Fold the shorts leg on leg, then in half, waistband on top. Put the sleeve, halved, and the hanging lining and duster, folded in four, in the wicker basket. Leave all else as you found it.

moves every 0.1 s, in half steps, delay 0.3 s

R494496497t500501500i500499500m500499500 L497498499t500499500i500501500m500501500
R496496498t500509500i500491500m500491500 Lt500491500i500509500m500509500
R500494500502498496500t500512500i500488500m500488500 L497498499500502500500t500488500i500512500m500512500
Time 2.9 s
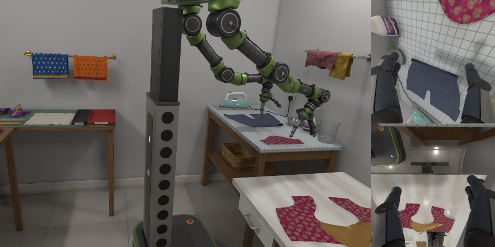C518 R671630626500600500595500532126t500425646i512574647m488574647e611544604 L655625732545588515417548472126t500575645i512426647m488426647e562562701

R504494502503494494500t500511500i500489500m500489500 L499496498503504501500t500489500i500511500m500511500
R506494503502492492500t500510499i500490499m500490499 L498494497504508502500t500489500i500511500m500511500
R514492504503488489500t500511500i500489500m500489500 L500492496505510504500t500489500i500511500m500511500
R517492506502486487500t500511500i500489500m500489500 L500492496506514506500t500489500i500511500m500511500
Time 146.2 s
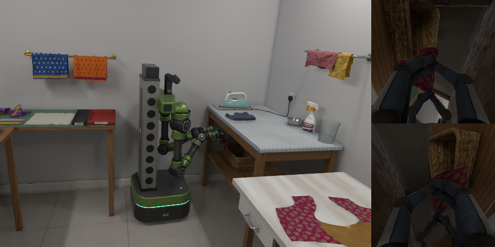C518 R598718824584543532458590489000t500494643i512506645m488507646e498759750 L591718850588543519542410512000t500506643i512493645m488493645e466759857

R511496503501500497500 L511496503501500497500
R516496504 L517496506
R526496508501500495500 L524494509501500495500
R532494512 L532494512501500495500
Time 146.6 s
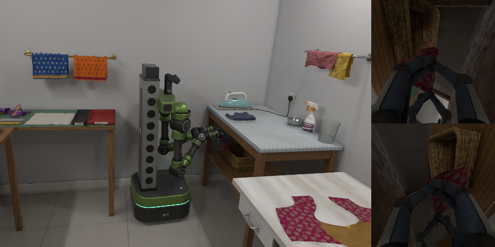C518 R599718825584543532458590489000t500494643i512506645m488507646e499759751 L592718851588543519542410512000t500506643i512493645m488493645e467759857

R540494514501500495500 L541494516501500495500
R547492517501500495500 L548494519501500495500
R554496518 L555494519
R559494519 L558494520
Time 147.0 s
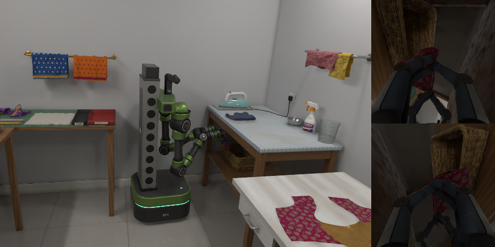C518 R604717827585541533460591490000t500494643i512506645m488507646e501759754 L597718853589541519539409511000t500506643i512493645m488493645e470759856

R560496521 L560496521
R562496520 L561498523
R562500520 L563500522
R564502519 L563502522
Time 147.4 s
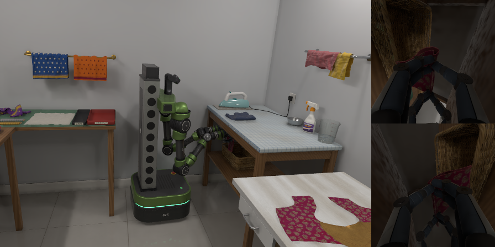C518 R612717830586539533462592490000t500494643i512506645m488507646e506758758 L605717856590539520538408511000t500506643i512493645m488493645e476759855

R565508521499500503500 L566506522499500503500
R566514520500500507500 L566512522497500506500
R567518521497500511500 L566518522497500511500
R566524520496500514500 L566524522496500514500
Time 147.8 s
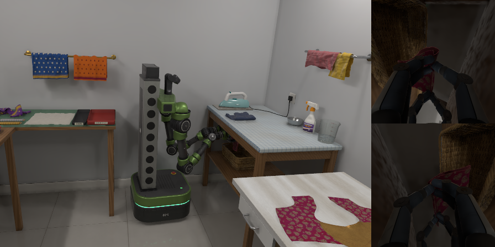C518 R624717834586540533461592490000t500494643i512506645m488507646e515757765 L617718860590540520538408511000t500506643i512493645m488493645e487757855

R564526519495500515500 L565528521497500515500
R561530518496500516500 L560530521496500516500
R556532517496500516500 L556532517496500516500
R552534514495502519500 L551534517494500517500
